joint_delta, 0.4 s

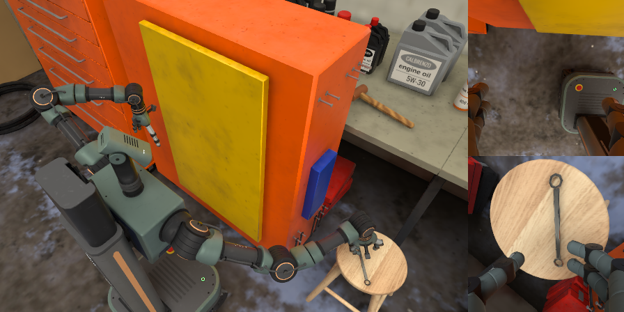R joints 42 44 55 -152 85 25, 591 -645 573, 27 -19 -95, -60 73 -32, 49, tips 0 -34 145, 12 32 146, -12 32 146. L joints 12 123 134 -57 78 -54, 329 342 787, 0 0 -100, 0 -100 0, 126, tips 0 75 145, 12 -74 147, -12 -74 147. Torso joints 345. Camera -198 -701 1844, 48 46 -74, 66 -75 -4

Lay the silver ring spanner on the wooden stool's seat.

R506498492496497496501t500501500i500500500m500500500
